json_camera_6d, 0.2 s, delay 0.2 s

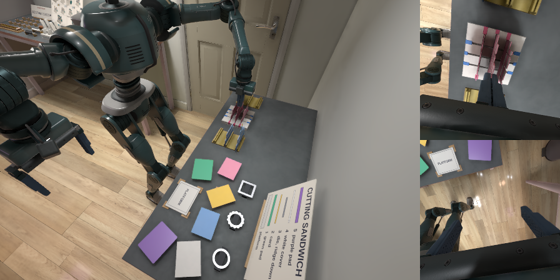R -326 65 452, 0 67 75, -43 67 -60, 110. L 147 -179 969, 0 67 74, 91 31 -28, 1. Base. Camera 1513, 0 -67 -75
{"right": {"position": [-0.326, 0.065, 0.452], "rotation": [0.904, 0.321, -0.282, -0.427, 0.673, -0.605], "gripper": 0.110}, "left": {"position": [0.147, -0.179, 0.969], "rotation": [0.422, -0.672, 0.609, 0.906, 0.314, -0.282], "gripper": 0.001}, "base": [0.000, 0.000, 0.000]}

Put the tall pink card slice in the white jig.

{"right": {"position": [-0.326, 0.065, 0.452], "rotation": [0.904, 0.321, -0.282, -0.427, 0.673, -0.605], "gripper": 0.110}, "left": {"position": [0.147, -0.171, 0.978], "rotation": [0.422, -0.669, 0.612, 0.907, 0.314, -0.281], "gripper": 0.000}, "base": [0.000, 0.000, 0.000]}
